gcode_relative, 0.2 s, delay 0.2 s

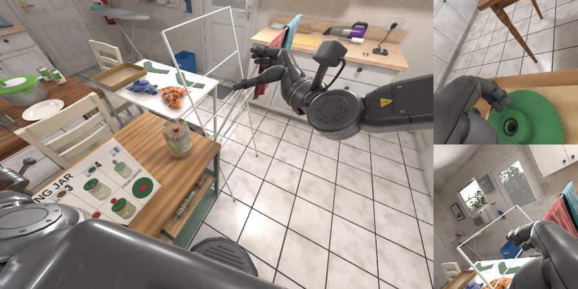R 450 68 531, 25 93 -27, 93 -15 33, 96, tips 15 -12 123, 21 106 124, 4 106 125, -13 107 122, -28 104 102. L 52 823 54, 0 0 -100, 38 -92 0, 59, tips 15 -10 124, 24 -83 125, 7 -84 125, -10 -40 66, -22 -39 59. Base. Camera 63 26 703, 61 19 -77, 29 -96 0

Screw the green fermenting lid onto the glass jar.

T1 G91 G1 X0.1 Y-0.3 Z0.0
T2 G91 G1 X-0.3 Y-0.3 Z-0.2 A0.0 B0.0 C0.0 S29.3
T2 M100 (thumb) 0.5 -11.9 -1.9
T2 M100 (index) -0.9 3.8 -0.4
T2 M100 (middle) -0.5 2.7 -1.4
T2 M100 (ring) 0.1 0.2 -1.6
T2 M100 (little) 0.8 -0.5 -1.5
